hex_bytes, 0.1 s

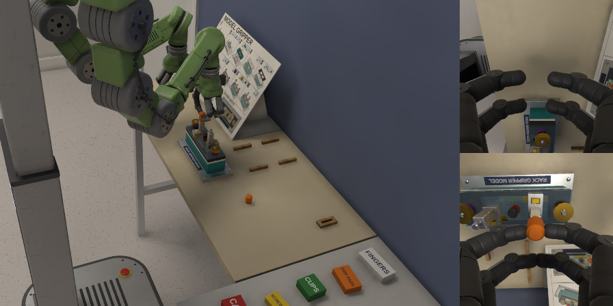R 1 912 1385, 3 100 3, -43 -1 90, 13, tips 18 -15 130, 18 14 131, -18 6 127, -18 -6 127. L -106 929 1539, 0 100 0, 92 0 39, 22, tips 18 19 131, 18 -19 131, -18 -18 130, -18 19 130. Base. Camera 1050, 5 60 80, 100 -8 0

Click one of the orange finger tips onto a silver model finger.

7FD7FC805800800800FFF800800800800800800800800800800800800800800800800800800D34800800800800800800800800800800800800800800800
